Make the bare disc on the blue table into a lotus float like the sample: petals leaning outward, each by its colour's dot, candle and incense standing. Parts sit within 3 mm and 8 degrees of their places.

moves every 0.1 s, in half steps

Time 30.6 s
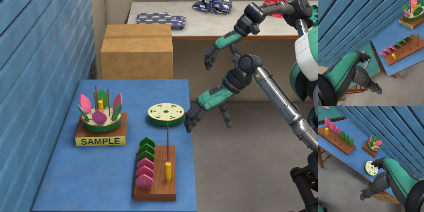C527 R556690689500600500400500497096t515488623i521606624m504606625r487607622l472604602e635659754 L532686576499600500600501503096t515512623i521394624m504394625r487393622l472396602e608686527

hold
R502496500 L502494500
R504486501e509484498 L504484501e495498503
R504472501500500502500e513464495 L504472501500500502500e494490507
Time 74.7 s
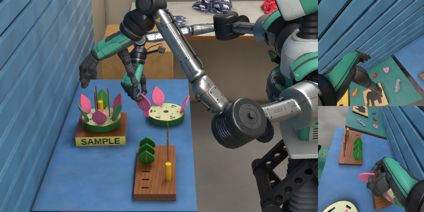C527 R481720682522598500451511413000t517537606i519553608m507545563r490543556l478541551e559658709 L467633539499600500600501497096t515512623i521394624m504394625r487393622l472396602e542642498

R542522625486518497500
R539526608488514498500e538504522
R533532586490510498500e520502512
R523532556494506499500e509506504
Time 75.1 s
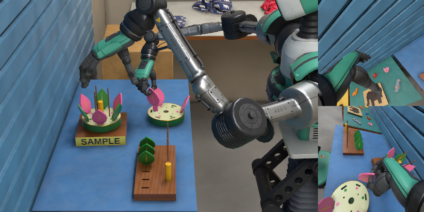C527 R489726702523597490443505418000t517537606i519553608m507545563r490543556l478541551e568659714 L467633539499600500600501497096t515512623i521394624m504394625r487393622l472396602e542642498

R511532525
R503524505
R500514500
R500504500
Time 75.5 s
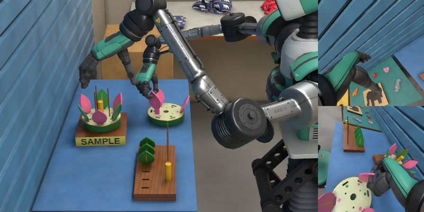C527 R490730704523597489443504418000t517537606i519553608m507545563r490543556l478541551e568661713 L467633539499600500600501497096t515512623i521394624m504394625r487393622l472396602e542642498

hold
hold
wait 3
R500504500501496496500
R502510500501492494500
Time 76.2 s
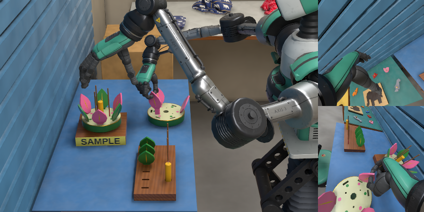C527 R490731704524596490445506417000t517537606i519553608m507545563r490543556l478541551e567661713 L467633539499600500600501497096t515512623i521394624m504394625r487393622l472396602e542642498

R500512500501494494500
R500510500
R500508498
R502508500
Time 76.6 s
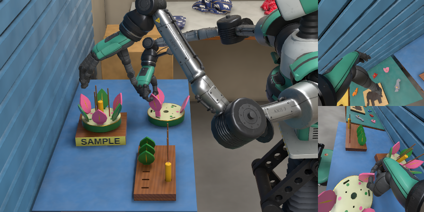C527 R490733704527596491446507416000t517537606i519553608m507545563r490543556l478541551e564662711 L467633539499600500600501497096t515512623i521394624m504394625r487393622l472396602e542642498

R501506504
R499502506
R495500505
R493500503502500500500
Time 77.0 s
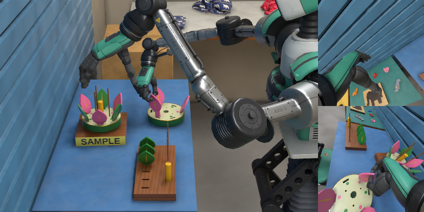C527 R489734705527596491446507416000t517537606i519553608m507545563r490543556l478541551e563663710 L467633539499600500600501497096t515512623i521394624m504394625r487393622l472396602e542642498

R497502495512502502500
R502504488522502504500
R508506481527502506500
R510508473531504508500
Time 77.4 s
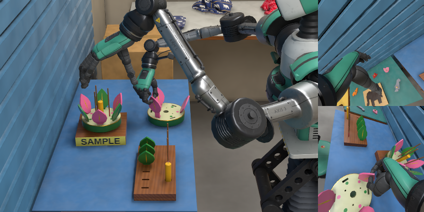C527 R490735703524597506444519419000t517537606i519553608m507545563r490543556l478541551e567661713 L467633539499600500600501497096t515512623i521394624m504394625r487393622l472396602e542642498

R510512471533504509500
R508514471531502506500
R502514478524500503500
R498514487514498501500
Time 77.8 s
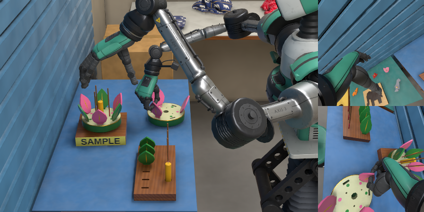C527 R491738699520595526443533425000t517537606i519553608m507545563r490543556l478541551e571658716 L467633539499600500600501497096t515512623i521394624m504394625r487393622l472396602e542642498

hold
R500504500500500498500
Rt503515492i504484488
hold
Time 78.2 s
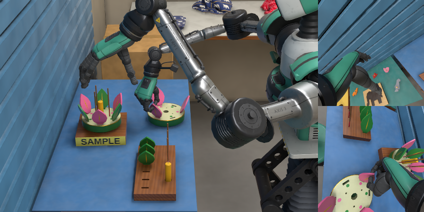C527 R491739698521594526443534425000t517537606i519553608m507545563r490543556l478541551e570659715 L467633539499600500600501497096t515512623i521394624m504394625r487393622l472396602e542642498

hold
Rt502508496i502491494
Rt500500499i500499500
Rt500499500i500501500
Rt500498500i500502500
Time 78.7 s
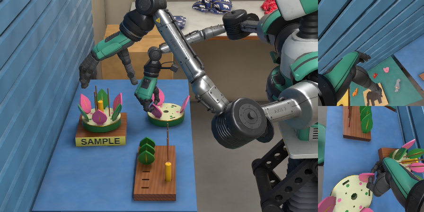C527 R490739698521594526443534425000t517536606i519554608m507545563r490543556l478541551e570659715 L467633539499600500600501497096t515512623i521394624m504394625r487393622l472396602e542642498

Rt500498500i500503500
Rt500497501i500503500
Rt500495501i499508500m500499504r500499504l500499502
Rt500497500m500498507l501498505
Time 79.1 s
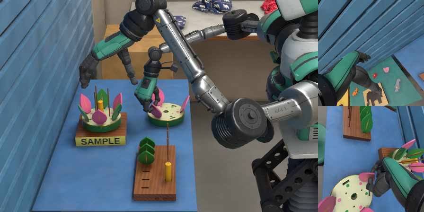C527 R490739698521594526443534425004t517532607i519558608m507544563r490543557l478541552e570659715 L467633539499600500600501497096t515512623i521394624m504394625r487393622l472396602e542642498

Rm500498508r500498507l500499504
Rm500500506
R500496498m499501505r500501503l500500502
R499490496r500500502
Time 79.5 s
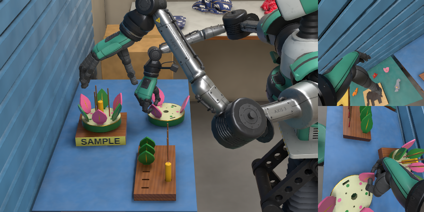C527 R491739698521594526443534425008t517531606i518563608m507543572r490541563l478540556e570659715 L467633539499600500600501497096t515512623i521394624m504394625r487393622l472396602e542642498

R495478493r500500502
R494466491m500500501r500499502l500500502
R492458478500498500500
R494454458502494500500
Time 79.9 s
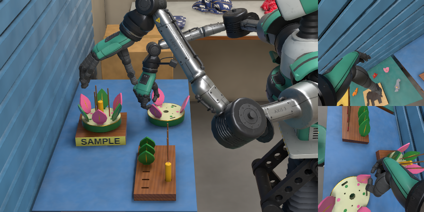C527 R489733696521594527443534425008t517531606i518564608m506543574r490541565l478540558e570657715 L467633539499600500600501497096t515512623i521394624m504394625r487393622l472396602e542642498

R498454430502488500500l501500501e485484495
R500462400502484498500e472486486
R499472377504478499500e462492478
R497482367504474499500l500499501
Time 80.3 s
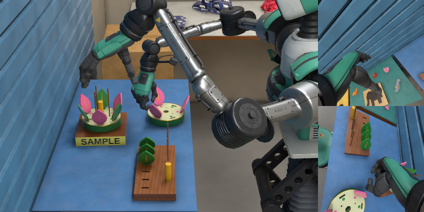C527 R488725677517593531452536420008t517531606i518564608m506543574r490541566l479540559e565654713 L467633539499600500600501497096t515512623i521394624m504394625r487393622l472396602e542642498

R495488364504472499500
R493492364504472501500
R493498364506470501500
R493502364506470501500e434504425
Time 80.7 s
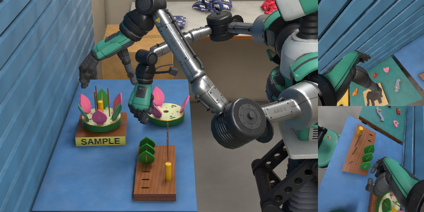C527 R486723648510592538470539413008t517531606i518564608m506543574r490540566l478539560e551657702 L467633539499600500600501497096t515512623i521394624m504394625r487393622l472396602e542642498

R493508366504472501500l501500500e437504418
R492516368504476501500e443508411
R495524383502482500500e453514413
R497528403502486502500
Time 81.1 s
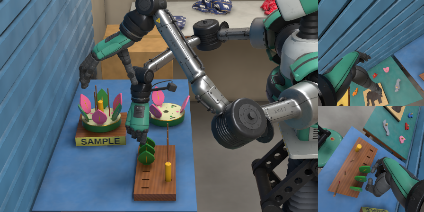C527 R484726621504591542486542410008t517531606i518564608m506543574r490540566l479539560e539658683 L467633539499600500600501497096t515512623i521394624m504394625r487393622l472396602e542642498

R498530438500492502500
R501530474500496502500
R500522500
R499514506
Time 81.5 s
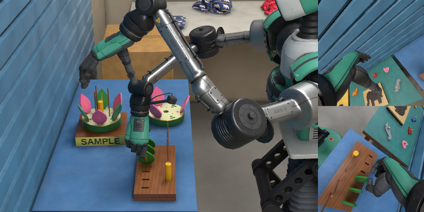C527 R484732613501590543489542410008t517531606i518564608m506543574r490540566l479539560e537661676 L467633539499600500600501497096t515512623i521394624m504394625r487393622l472396602e542642498

hold
hold
hold
R504518511
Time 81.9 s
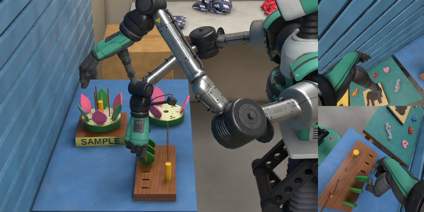C527 R483733613501591542489542410008t517531606i518564608m506543574r490540566l479539560e537662676 L467633539499600500600501497096t515512623i521394624m504394625r487393622l472396602e542642498

R504536521
R504540521
R501530515
R500518510
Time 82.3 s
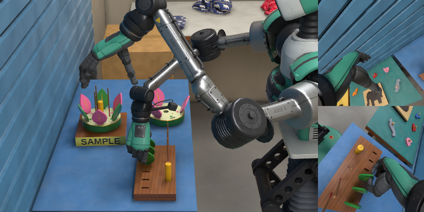C527 R484740617501591542489542410008t517531606i518564608m506543574r490540566l479539560e538665678 L467633539499600500600501497096t515512623i521394624m504394625r487393622l472396602e542642498

R499508504
hold
hold
hold
Rt500505500i500494499
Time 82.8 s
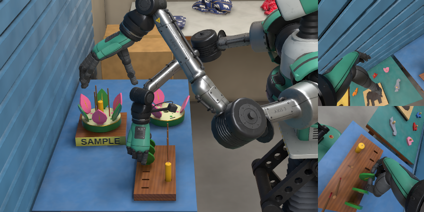C527 R484741618501591542489542410008t517531606i518564608m506543574r490540566l479539560e538665678 L467633539499600500600501497096t515512623i521394624m504394625r487393622l472396602e542642498

hold
hold
Ri500495500
Rt500498500i500495500
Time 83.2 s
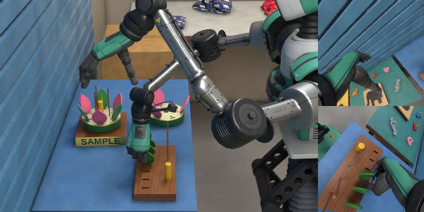C527 R484741618501591542489542410000t517535606i518557608m506543574r490540566l479539560e538665678 L467633539499600500600501497096t515512623i521394624m504394625r487393622l472396602e542642498

Rt500496500
Ri501495500
Rt501504498i501497498m500500499l500500499
Rt502511496i502493495m500500497r500500497l500500498
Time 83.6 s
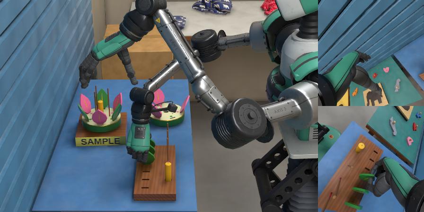C527 R484741617501591542489542410000t518534606i519552607m506543574r490540566l479539559e538665678 L467633539499600500600501497096t515512623i521394624m504394625r487393622l472396602e542642498

Rt500504500i499500500m500500501r500500501l500501500
Rt500503499i500494498m500501500r501500500l500501500
Rt501508495i502488493m500500498r500500498l500501498
Rt502514491i504483488l501500497
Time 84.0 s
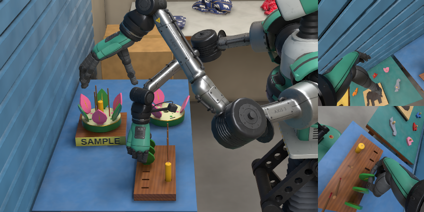C527 R484741617501591542489542410000t518535606i519552608m506544572r490540564l478540558e538665678 L467633539499600500600501497096t515512623i521394624m504394625r487393622l472396602e542642498

Ri504485489m500500497l501500497
R500496502t502516491i504483488m500500497r500500497l501501498
R502488502m500500497l500500498
R500476502500500500500m500500497r500500497l500500498
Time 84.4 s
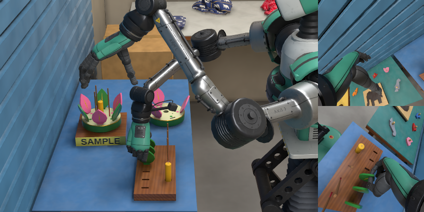C527 R484740617501591542490542410000t518535606i519552608m506544568r490540561l479540555e538665678 L467633539499600500600501497096t515512623i521394624m504394625r487393622l472396602e542642498

R500464500m500500497r500501497l500500498
R495452495500506500500
R484440487498518498500m500500497r500501498l500501498e489470492
R471422480496534497500
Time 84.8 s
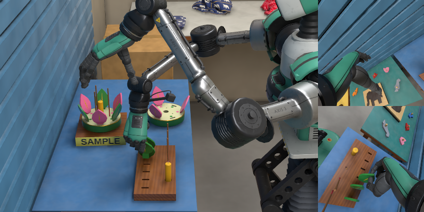C527 R482729616505591541482541411000t517535606i519552609m506544565r490541558l478541553e538661679 L467633539499600500600501497096t515512623i521394624m504394625r487393622l472396602e542642498

R459404479495550497500m500501498r500501498l500501498
R465396501493564496500
R481394535490574498500
R500410571490580500500e531458578
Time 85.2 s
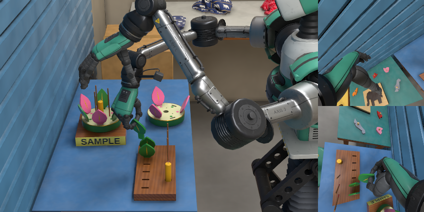C527 R477708618523593528442536427000t517535606i519552609m506545563r490542556l478542551e537653681 L467633538499600500600501497096t515512623i521394624m504394625r487393622l472396602e542642498

R517438595490582500500e550468596
R528464604489582502500e565484601
R534480603489582502500e572490594
R537490599491582502500e578492586
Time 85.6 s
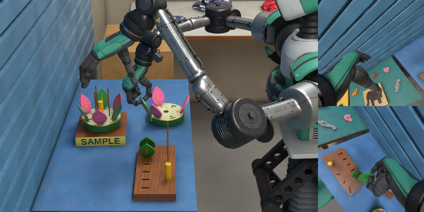C527 R483701639530595503409530471000t517535606i519552609m506545563r490542556l478542551e550648701 L467633539499600500600501497096t515512623i521394624m504394625r487393622l472396602e542642498

R535494597493582505500
R536500595494582507500
R540506594494582507500
R540510592496582507500
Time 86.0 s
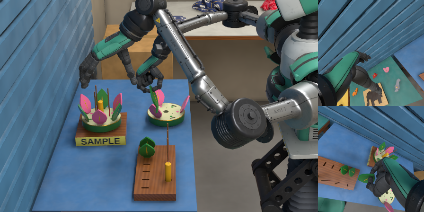C527 R491701658520596483407524527000t517535606i519552609m506545563r490542556l478542551e567648715 L467633539499600500600501497096t515512623i521394624m504394625r487393622l472396602e542642498

R538512592498582508500
R538514592500582508500
R539516590500582508500
R539520590503582507500
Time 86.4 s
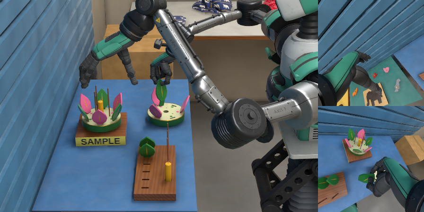C527 R499704677500597476437519575000t517535606i519552609m506545563r490542556l478542551e582648721 L467633539499600500600501497096t515512623i521394624m504394625r487393622l472396602e542642498

R538522592505582507500
R540526594507582507500
R540530596507582506500
R539536598507584504500
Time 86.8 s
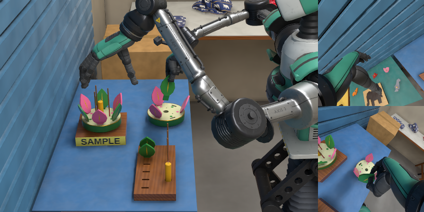C527 R507709697482597486490513599000t517535606i519552609m506545563r490542556l478542551e589648723 L467633539499600500600501497096t515512623i521394624m504394625r487393622l472396602e542642498

R538542604509584504500
R536548605510578502500
R532552603510570500500
R527556589508558500500t502516491i504483486m500501499r499501499e486506497
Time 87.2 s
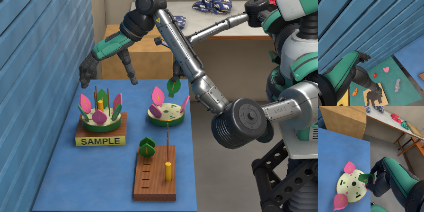C527 R514719719477597504543506590000t517535606i519552609m506545563r490542556l478542551e591650723 L467633539499600500600501497096t515512623i521394624m504394625r487393622l472396602e542642498

R519558567506544499500e482504496
R510550541504528501500
R503538515502512500500
R502522502
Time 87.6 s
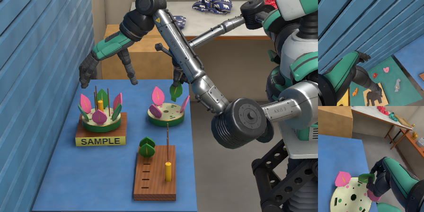C527 R516729727478597510558505582000t517535606i519552609m506546562r490543556l478542551e588651723 L467633539499600500600501497096t515512623i521394624m504394625r487393622l472396602e542642498

R500510498
R500504500500500500500
hold
hold
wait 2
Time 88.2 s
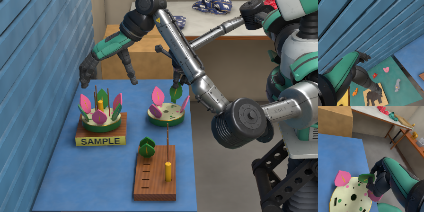C527 R516730727478597510558505582000t517535606i519552609m506546562r490543556l478542551e587651722 L467633539499600500600501497096t515512623i521394624m504394625r487393622l472396602e542642498

hold
R502504498502502500500
R503508496
R501510496
R500510498
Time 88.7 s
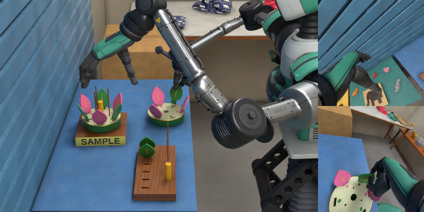C527 R516731727478597511558504581000t517535606i519552609m506546562r490543556l478542551e586652722 L467633539499600500600501497096t515512623i521394624m504394625r487393622l472396602e542642498

R500510500
R500508498
R503504496
R504502493
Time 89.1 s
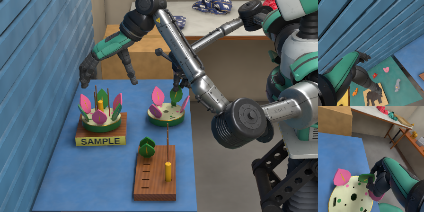C527 R516733726478597511558504581000t517535606i519552609m506546562r490543556l478542551e586652722 L467633539499600500600501497096t515512623i521394624m504394625r487393622l472396602e542642498

R506500493
R505500495498500500500
R501502504488502498500
R497506514478504496500
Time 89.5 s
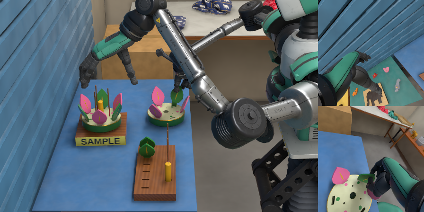C527 R517734725479597508559506581000t517535606i519551609m506546562r490543556l478542551e586652722 L467633539499600500600501497096t515512623i521394624m504394625r487393622l472396602e542642498

R494508521473504494500
R492508527469504494500
R494512529467502493500
R494514527469502494500
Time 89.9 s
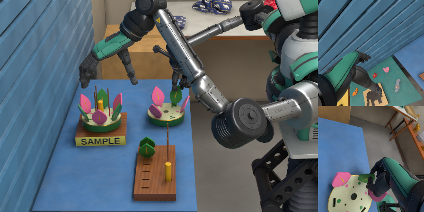C527 R516736730483598487562521576000t517535606i519551609m506546562r490543556l478542551e587652722 L467633539499600500600501497096t515512623i521394624m504394625r487393622l472396602e542642498

R496514520476500497500
R500512510485500501500
R503508505t501515492i504483485
R502504500
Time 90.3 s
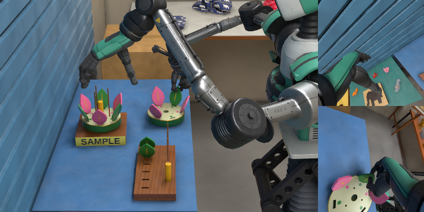C527 R516739732484595475562529573000t517535606i519551609m506546562r490543556l478542551e586652722 L467633539499600500600501497096t515512623i521394624m504394625r487393622l472396602e542642498

hold
R500500500
hold
hold
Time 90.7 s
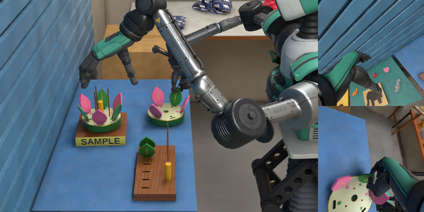C527 R516739732484596475562529573000t517535606i519551609m506546562r490543556l478542551e586653722 L467633539499600500600501497096t515512623i521394624m504394625r487393622l472396602e542642498

Rt501508496i502490493
Rt501500500i500499500
Rt500499500i500501500
Rt500498500i500502500
Rt500497500i500502500
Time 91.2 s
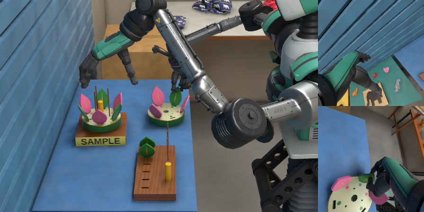C527 R516739732484596475562529573000t517534606i519553609m506546562r490543556l478542551e586653722 L467633539499600500600501497096t515512623i521394624m504394625r487393622l472396602e542642498

Rt500497500i500503500
Rt500494501i499510499m500499504r500499504l500499503
Rt500497500m500499506r500499503
Rt500499500r500498507l501498506
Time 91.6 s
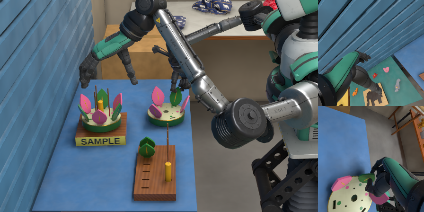C527 R516739732484596475562529573010t517528607i518561608m506545566r490542558l478541553e586653722 L467633539499600500600501497096t515512623i521394624m504394625r487393622l472396602e542642498

Rt500503500i499502500m500500506r500499504
R502496500m500500505l500500503
R502488502m500499505r500500502l500500502
R503478505m500500502r500500502
